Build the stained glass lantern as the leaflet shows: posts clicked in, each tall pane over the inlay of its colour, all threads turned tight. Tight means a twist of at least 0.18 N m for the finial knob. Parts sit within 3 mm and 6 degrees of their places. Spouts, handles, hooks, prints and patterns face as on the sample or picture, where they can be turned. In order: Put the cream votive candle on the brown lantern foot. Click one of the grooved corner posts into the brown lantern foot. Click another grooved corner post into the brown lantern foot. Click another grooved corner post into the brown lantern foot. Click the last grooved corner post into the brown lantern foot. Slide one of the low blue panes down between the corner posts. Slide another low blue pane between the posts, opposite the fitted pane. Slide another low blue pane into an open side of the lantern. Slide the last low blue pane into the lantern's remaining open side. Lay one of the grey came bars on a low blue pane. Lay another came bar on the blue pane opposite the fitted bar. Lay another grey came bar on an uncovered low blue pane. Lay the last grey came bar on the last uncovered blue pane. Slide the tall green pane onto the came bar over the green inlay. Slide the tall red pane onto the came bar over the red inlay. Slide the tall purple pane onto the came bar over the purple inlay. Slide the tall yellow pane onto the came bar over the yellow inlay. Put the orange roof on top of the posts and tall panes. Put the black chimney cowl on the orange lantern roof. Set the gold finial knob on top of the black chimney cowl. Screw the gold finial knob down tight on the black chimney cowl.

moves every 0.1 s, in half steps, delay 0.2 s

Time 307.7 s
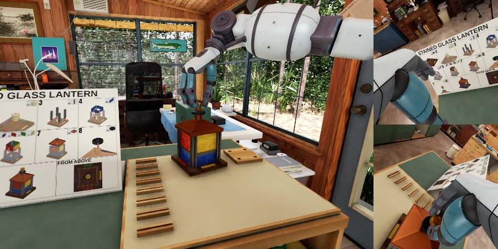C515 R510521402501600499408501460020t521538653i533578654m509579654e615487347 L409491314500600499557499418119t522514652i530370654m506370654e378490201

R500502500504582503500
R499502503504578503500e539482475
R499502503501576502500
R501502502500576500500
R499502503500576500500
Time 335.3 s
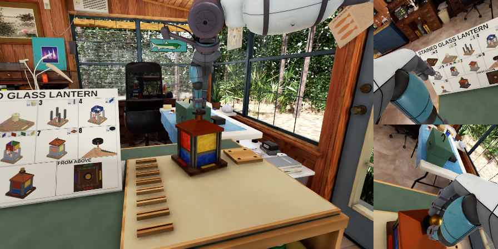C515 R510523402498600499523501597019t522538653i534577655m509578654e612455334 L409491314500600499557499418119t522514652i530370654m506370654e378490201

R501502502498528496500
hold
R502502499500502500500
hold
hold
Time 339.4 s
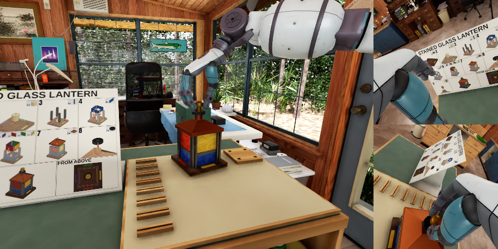C515 R510523402501600499400501498019t522538653i533576654m509579654e623484343 L409491314500600499557499418119t522514652i530370654m506370654e378490201

R501504502501578502500
R501504502503574501500
R498504501502566499500
R499502503502556499500
R502502504502534499500t503513496i499495498
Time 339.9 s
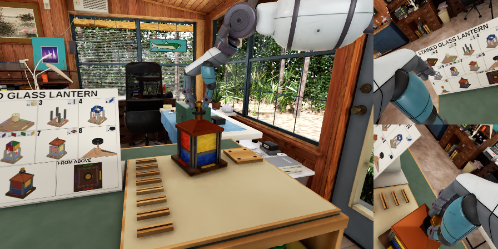C515 R510523401500600499424500565019t521538653i533576654m509579654e632476336 L409491314500600499557499418119t522514652i530370654m506370654e378490201

Rt503512497i499496499m500494498
R502502504500502500500t504511497
Rt504513497m500493498
R501502502500502500500t504515496i499494498m499492497
R501504502500516500500e496496500
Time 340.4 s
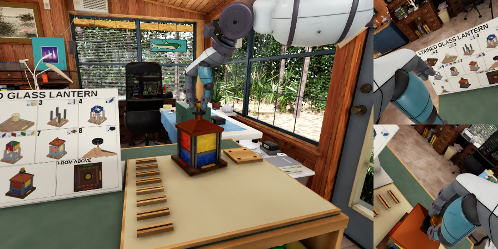C515 R510523401500600499439500579019t521538653i534576654m509579654e631471334 L409491314500600499557499418119t522514652i530370654m506370654e378490201

R501504502500534500500
R501504502499556498500
R501504502499576498500
R501504502501572497500e443452498
R501502502501556497500
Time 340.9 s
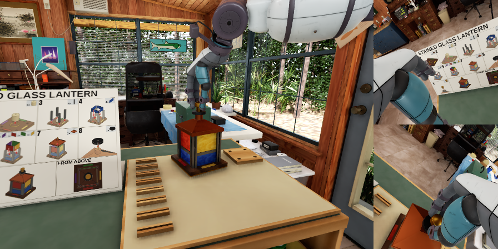C515 R510523401499600499466501594018t520539653i534576654m508578654e628466334 L409491314500600499557499418119t522514652i530370654m506370654e378490201

R502502504502534499500
hold
Rt507515496i498493498m500493497
hold
hold
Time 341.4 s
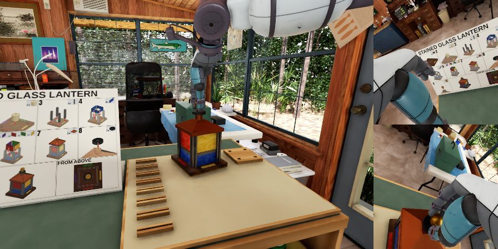C515 R510523402499600500501500600018t519539653i534576654m508578654e618458333 L409491314500600499557499418119t522514652i530370654m506370654e378490202

R501500502500510500500
R501500502500526500500
R501500502500544500500
R501500502499556498500
R499500503499552498500t508515496
R497498504502540499500e455494510
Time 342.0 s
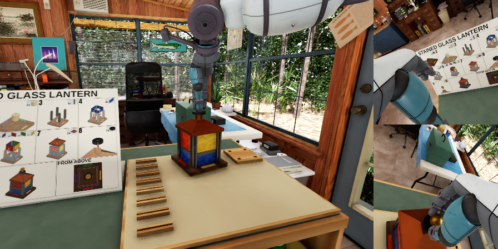C515 R510524402499600499518501598017t519539653i534577654m508576653e612455333 L409491314500600499557499418119t522514652i530370654m506370654e378490202

R500498500502524499500i498491497
hold
R501498497499502498500
hold
Rt503511497i499493498
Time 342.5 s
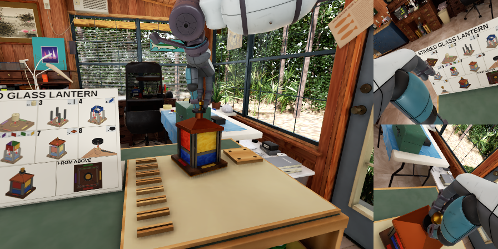C515 R510524402499600500547500588014t523541652i533576654m508575653e603453334 L409491315500600499557499418119t522514652i530370654m506370654e378490201

R499498498500496500500t501504499i500497499m500498499
R499498498500490500500t500499500i500501500m500501500
R501498497498484501500
R502498499498478501500t500499500m500501500
R500496500500456500500i500501500m500501500e550526501
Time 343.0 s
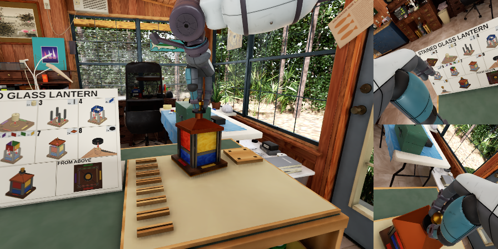C515 R510524402500600500545500589014t523541652i534576654m508575653e604453334 L409491315500600499557499418119t522514652i530370654m506370654e378490201

R500496500500432500500t500498500i500502500m500502500
R502496499498418501500t499494500i500507500m500507500
R502494499499412503500t498490500i500510500m500511500
R502494499499420503500t498490500m501509501
R501496502499434503500t499495500i500504500m501504501
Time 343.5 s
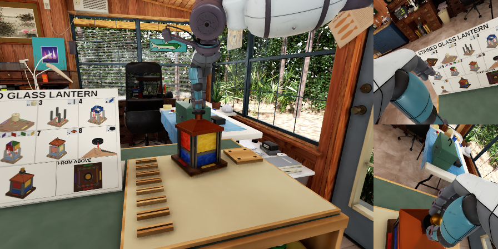C515 R509523402501600499497501600023t523536653i534580654m508579653e618460334 L409491315500600499557499418119t522514652i530370654m506370654e378490201

R499500503499460503500
Rt500501500i500499500
R499500498
R501498497501500502500
hold
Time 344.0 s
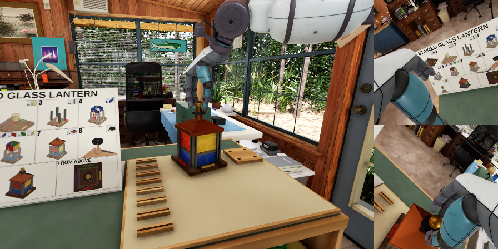C515 R510522402500600499451501587039t522528653i534588654m509587654e629469334 L409491315500600499557499418119t522514652i530370654m506370654e378490201

Rm500499500
Rt500504500i500497500m500496500
R498500501t500507500i500493500m500492500
Rt500510500i500490500m500490500
Rt500510500i500490500m500495500
